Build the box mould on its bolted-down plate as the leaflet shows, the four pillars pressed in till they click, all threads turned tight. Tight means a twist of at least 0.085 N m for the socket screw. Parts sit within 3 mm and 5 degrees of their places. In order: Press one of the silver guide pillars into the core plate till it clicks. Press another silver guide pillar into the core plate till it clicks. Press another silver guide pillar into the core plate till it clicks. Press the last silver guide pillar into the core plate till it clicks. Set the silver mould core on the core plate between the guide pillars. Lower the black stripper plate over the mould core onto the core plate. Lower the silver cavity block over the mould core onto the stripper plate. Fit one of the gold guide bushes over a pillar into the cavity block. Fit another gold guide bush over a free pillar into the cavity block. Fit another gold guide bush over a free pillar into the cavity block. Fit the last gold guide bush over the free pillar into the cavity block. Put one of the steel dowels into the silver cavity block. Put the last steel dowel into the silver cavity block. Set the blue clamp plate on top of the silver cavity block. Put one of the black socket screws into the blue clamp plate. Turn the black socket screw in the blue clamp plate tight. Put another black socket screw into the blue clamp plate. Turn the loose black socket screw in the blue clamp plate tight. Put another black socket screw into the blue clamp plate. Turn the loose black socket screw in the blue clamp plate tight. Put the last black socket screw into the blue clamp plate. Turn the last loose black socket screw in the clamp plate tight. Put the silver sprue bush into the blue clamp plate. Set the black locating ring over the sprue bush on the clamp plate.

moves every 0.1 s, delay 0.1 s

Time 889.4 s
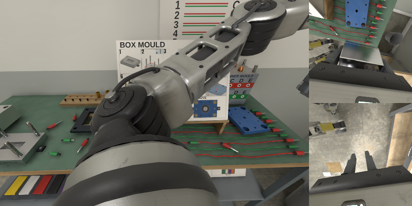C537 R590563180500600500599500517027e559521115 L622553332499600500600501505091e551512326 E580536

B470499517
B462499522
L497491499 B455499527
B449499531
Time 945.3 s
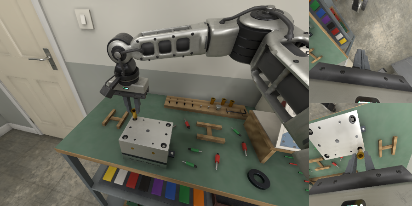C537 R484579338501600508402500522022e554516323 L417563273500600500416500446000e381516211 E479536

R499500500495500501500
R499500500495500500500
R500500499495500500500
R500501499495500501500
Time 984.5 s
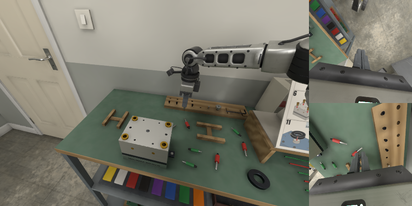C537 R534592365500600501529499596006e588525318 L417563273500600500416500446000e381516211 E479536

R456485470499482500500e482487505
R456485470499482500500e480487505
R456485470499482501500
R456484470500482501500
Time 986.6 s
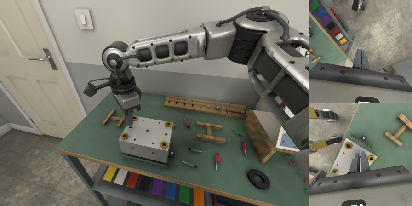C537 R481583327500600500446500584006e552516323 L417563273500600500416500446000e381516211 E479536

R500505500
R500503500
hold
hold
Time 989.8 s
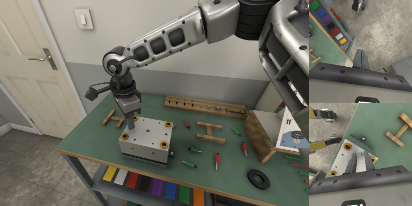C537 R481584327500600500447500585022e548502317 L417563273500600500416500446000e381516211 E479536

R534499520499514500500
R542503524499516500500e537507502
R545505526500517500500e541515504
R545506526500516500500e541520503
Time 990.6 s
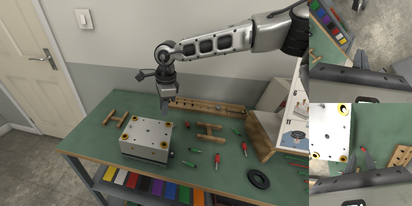C537 R511585345499600500484500599025e577511318 L417563273500600500416500446000e381516211 E479536

R545506526500516500500
R545506526501516500500
R544506526501516500500e520515494
R544506526500517499500
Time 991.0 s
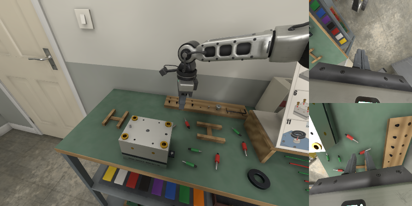C537 R533587358499600500512500599025e589518315 L417563273500600500416500446000e381516211 E479536

R545506526500517499500
R545506526500516500500
R545506526500516500500
R544506526500517500500
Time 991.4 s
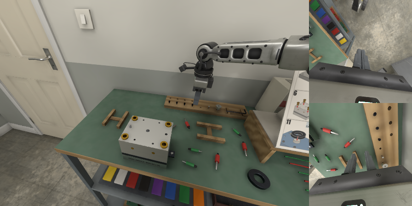C537 R552590370500600500536500593025e595523313 L417563273500600500416500446000e381516211 E479536

R543508526501517499500
R540513524501517499500
R527521517500515500500
R514525509500512500500
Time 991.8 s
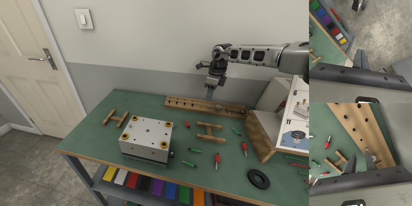C537 R570594381500600500558500581025e595527314 L417563273500600500416500446000e381516211 E479536

R504517503501507499500
hold
hold
hold
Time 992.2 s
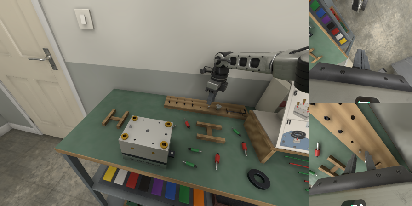C537 R574601383500600500567500574025e593530316 L417563273500600500416500446000e381516211 E479536

hold
R500508500
R500516500
R500519500
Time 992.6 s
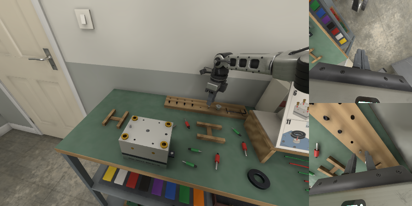C537 R574603383500600500567499574025e593531316 L417563273500600500416500446000e381516211 E479536

R499517500
R499511500
R500505500
hold
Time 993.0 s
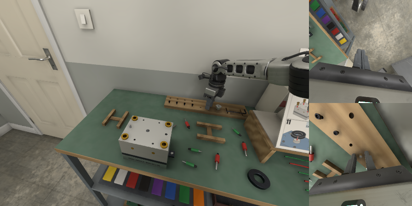C537 R573609383500600500567500574025e592534317 L417563273500600500416500446000e381516211 E479536

hold
R500500500500500500474
hold
hold
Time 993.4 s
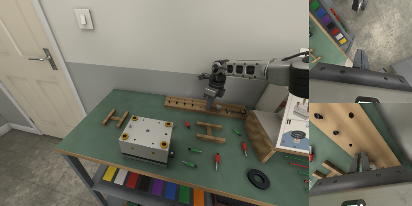C537 R573609383500600500567500574007e592534317 L417563273500600500416500446000e381516211 E479536

hold
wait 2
R500492500e500493499
R500485500
R500486500
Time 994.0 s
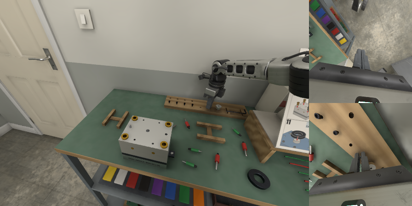C537 R573609383500600500567500574006e592533316 L417563273500600500416500446000e381516211 E479536

R499493498500499500500
R491491491499494500500
R482485481499488500500
R472481472500483500500e518493486
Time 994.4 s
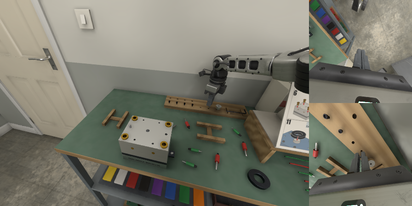C537 R572603382500600500564500576006e594530315 L417563273500600500416500446000e381516211 E479536

R466482466500481500500
R463482464500480501500
R463482463499480500500
R463483463499480500500
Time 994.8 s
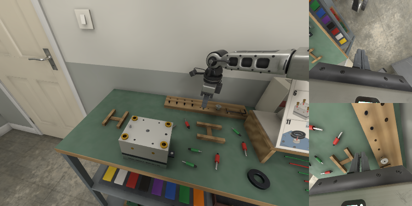C537 R559595368500600501542499591006e600527310 L417563273500600500416500446000e381516211 E479536

R463483463499480500500
R462483463499480501500
R462483463499480501500e493489503
R463483462499480500500e489487505
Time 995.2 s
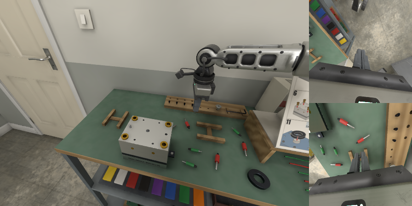C537 R543588352500600501513499599006e601524309 L417563273500600500416500446000e381516211 E479536

R463483462499480500500e486487507
R463483463499480500500e483487508
R462483463500480500500e480485509
R462485463500479500500e476486510
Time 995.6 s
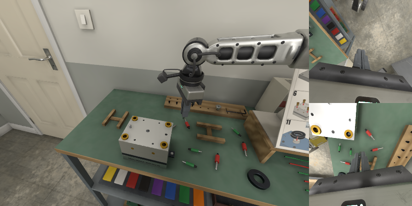C537 R528581336500600500483500599006e595519312 L417563273500600500416500446000e381516211 E479536

R465490465499479500500e475487510
R475505475499480501500
R486518486500483501500
R495516494499490500500
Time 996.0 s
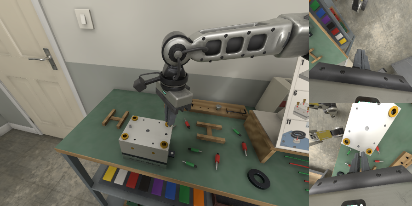C537 R515576322501600500457500590006e585514316 L417563273500600500416500446000e381516211 E479536

R498506499
hold
hold
hold
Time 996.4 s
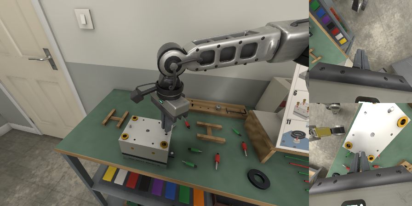C537 R512581320500600499446501584006e583516317 L417563273500600500416500446000e381516211 E479536

R500501500
R500503500
R500504500
R500504500
R500505500
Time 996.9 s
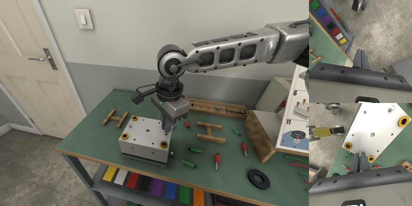C537 R512582320500600500447501585006e583516317 L417563273500600500416500446000e381516211 E479536

R500506500
hold
R500502500
R500500500501500501500
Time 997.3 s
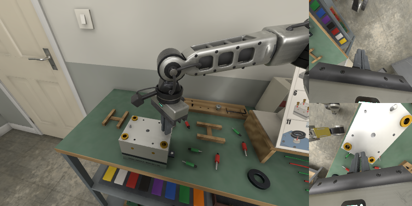C537 R512584320500600499447501585006e583517318 L417563273500600500416500446000e381516211 E479536

hold
hold
R500504500
R500508500
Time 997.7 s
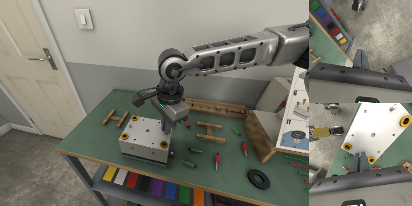C537 R512585320500600500447500585006e584517317 L417563273500600500416500446000e381516211 E479536

R500508500
R500505500
R500503500
hold
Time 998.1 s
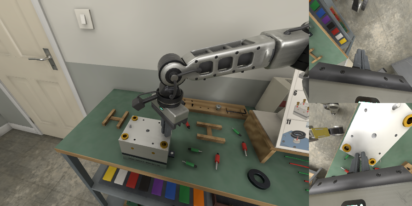C537 R512587320500600500447499585006e583518318 L417563273500600500416500446000e381516211 E479536

hold
R500502500500500500516
hold
hold
hold
